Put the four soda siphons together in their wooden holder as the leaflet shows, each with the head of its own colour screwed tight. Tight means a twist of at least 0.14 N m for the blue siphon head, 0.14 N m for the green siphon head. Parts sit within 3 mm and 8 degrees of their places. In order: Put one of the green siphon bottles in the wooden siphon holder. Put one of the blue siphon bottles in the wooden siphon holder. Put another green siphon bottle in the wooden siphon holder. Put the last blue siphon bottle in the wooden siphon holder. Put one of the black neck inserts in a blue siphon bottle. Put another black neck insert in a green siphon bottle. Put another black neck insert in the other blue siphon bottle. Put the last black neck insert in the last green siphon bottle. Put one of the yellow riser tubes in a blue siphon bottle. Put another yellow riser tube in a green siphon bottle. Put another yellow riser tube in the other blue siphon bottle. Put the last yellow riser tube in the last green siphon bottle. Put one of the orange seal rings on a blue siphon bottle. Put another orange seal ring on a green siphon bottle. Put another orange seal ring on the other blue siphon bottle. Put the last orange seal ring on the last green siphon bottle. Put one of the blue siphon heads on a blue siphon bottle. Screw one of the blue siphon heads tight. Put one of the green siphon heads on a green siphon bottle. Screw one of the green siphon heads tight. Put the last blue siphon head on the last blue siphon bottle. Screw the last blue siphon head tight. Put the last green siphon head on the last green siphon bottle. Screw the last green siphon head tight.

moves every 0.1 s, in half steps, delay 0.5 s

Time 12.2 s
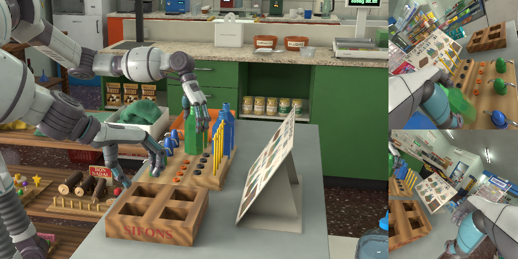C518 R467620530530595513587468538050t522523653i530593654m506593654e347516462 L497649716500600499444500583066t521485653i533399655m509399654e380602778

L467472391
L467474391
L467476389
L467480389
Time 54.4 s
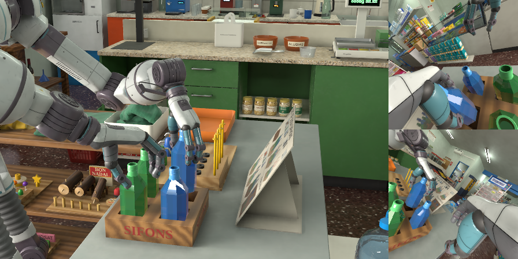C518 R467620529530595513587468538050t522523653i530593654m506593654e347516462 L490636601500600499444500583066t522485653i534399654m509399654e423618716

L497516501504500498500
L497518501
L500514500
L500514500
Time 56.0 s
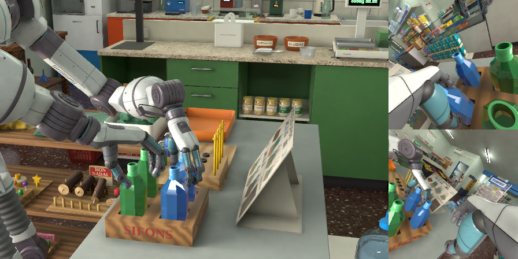C518 R467620529530595513587468538050t522523653i530593654m506593654e347516462 L490653601501600501444500583066t521485653i534399654m509399655e418623717

Lt500499500i500500501m500501500
Lt500501500i500499500m500499500
hold
Li500499500m500499500
Lt500501500i500499500m500499500
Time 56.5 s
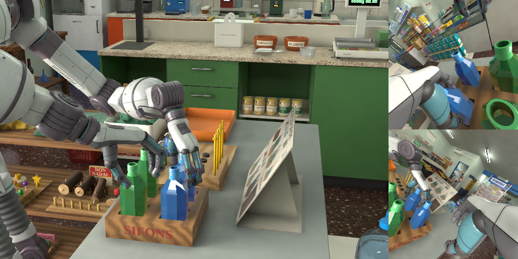C518 R467620529530595513587468538050t522523653i530593654m506593654e347516462 L490653601501600500444500583068t521486653i534399655m510398655e417623717

Lt500504500i500495500m500495500
Lt500508500i500493500m500491500
Li500493500
Lm500497500
Lt500501500
Li499500500
L500488500
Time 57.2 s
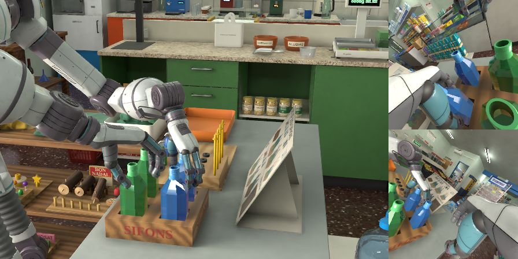C518 R467620529530595513587468538050t522523653i530593654m506593654e347516462 L490654601501600501444500583076t521490653i534394655m510394655e417623717

L500470500
L501440498
L501412498
L500400500
L500410500
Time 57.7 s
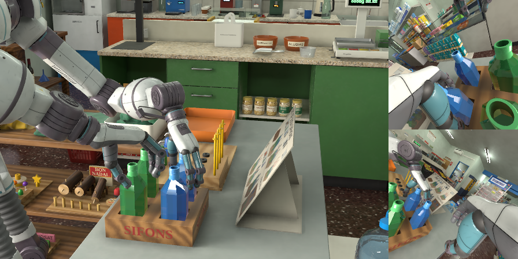C518 R467620529530595513587468538050t522523653i530593654m506593654e347516462 L490653601501600501444500583086t521496653i534389655m510389655e417623717

L498430499
L500452500
L500472500
hold
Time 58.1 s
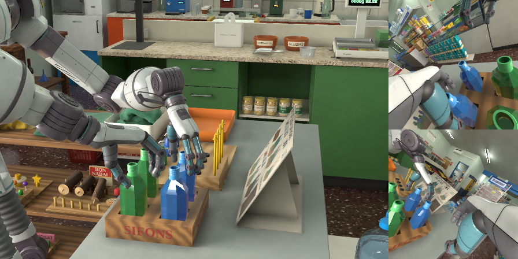C518 R467620529530595513587468538050t522523653i530593654m506593654e347516462 L490639601502600500444500583086t521496653i533389655m510389655e421620717

hold
hold
L500500500500498500500
hold
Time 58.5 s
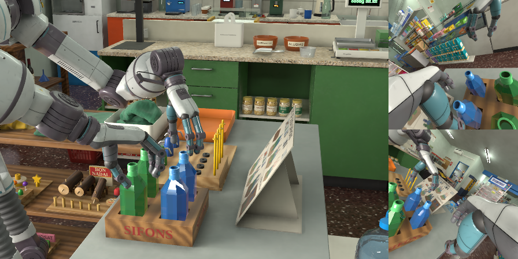C518 R467620529530595513587468538050t522523653i530593654m506593654e347516462 L490626601501600501444500583086t521496653i533389655m510389655e426615716

hold
Li500499500m499501500
Lt500504500i497494500m498516496
Lt500511500i493488500m498542478
Lt500515499i492485499m499548456
